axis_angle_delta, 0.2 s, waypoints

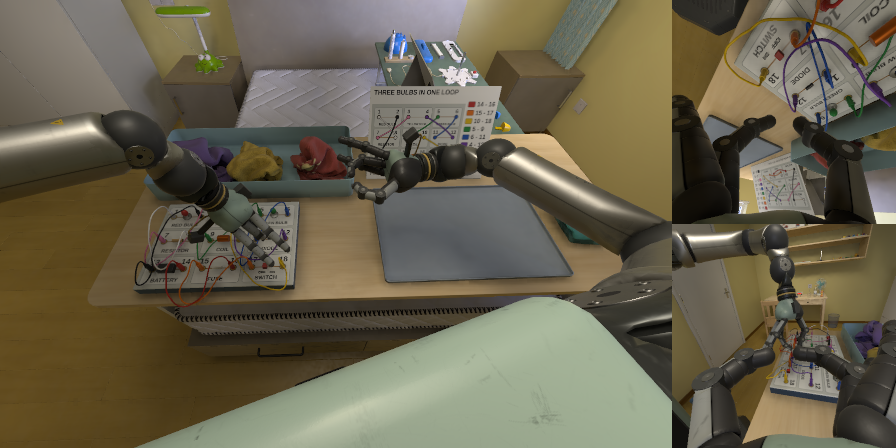R 476 -172 305, 7 100 0, 100 -7 1, 18, tips 0 -19 129, 23 102 129, 0 17 130, -23 99 132. L 517 40 174, 8 -32 -94, 93 36 -4, 19, tips 0 20 144, 23 -100 132, 0 -17 146, -23 -102 130. Base. Head -19 54. Camera 123 -24 685, 55 -19 -81, -32 -95 0

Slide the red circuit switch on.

right position: 0.0 -0.1 0.0; rotation: 0.17 0.91 0.38 0.5; gripper: 1.9; thumb: 0.0 -0.1 0.0; index: 0.0 0.0 0.0; middle: 0.0 -0.1 0.0; ring: 0.0 0.3 -0.3
left position: -2.5 2.6 -0.6; rotation: 0.27 0.32 -0.91 32.7; gripper: 2.3; thumb: 0.0 0.2 0.1; index: 0.0 -0.4 -0.3; middle: 0.0 -0.2 0.1; ring: 0.0 -0.1 0.0
base: 0.0 -0.1 0.1
head: 0.1 0.0
